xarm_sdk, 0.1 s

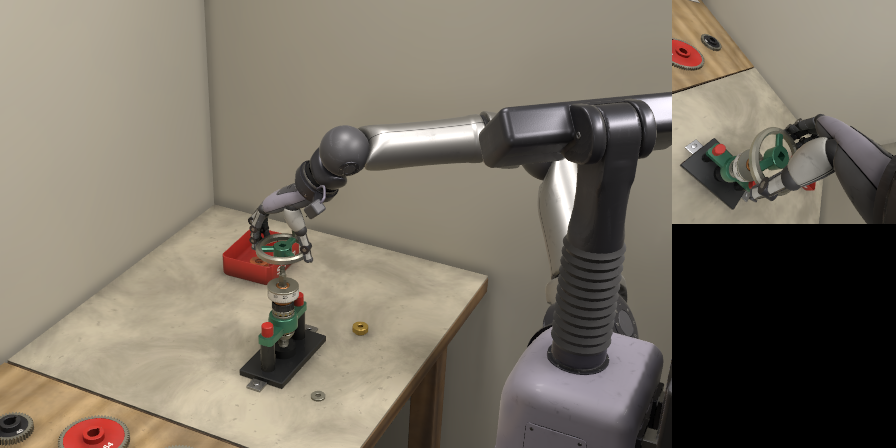R 541 -178 1050, 0 0 -100, 100 0 0, 73, tips 12 -6 105, 17 80 105, 3 81 105, -11 76 102. Base. Camera -151 1012 1848, 40 -78 -48, -89 -46 1
arm.set_servo_cartesian([541.3, -177.8, 1049.9, -179.9, 0.1, 90.0])
arm.set_gripper_position(775)
arm.move_thumb(12.3, -5.6, 104.5)
arm.move_index(17.5, 80.1, 105.4)
arm.move_middle(2.8, 80.9, 105.3)
arm.move_ring(-11.1, 76.5, 102.1)
base.move(0.0, 0.0, 0.0)

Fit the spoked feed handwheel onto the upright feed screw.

arm.set_servo_cartesian([541.1, -177.1, 1045.1, -179.9, 0.0, 91.0])
arm.set_gripper_position(615)
arm.move_thumb(13.3, 48.5, 98.6)
arm.move_index(16.3, 45.1, 101.4)
arm.move_middle(4.0, 61.8, 103.2)
arm.move_ring(-10.0, 69.4, 102.1)
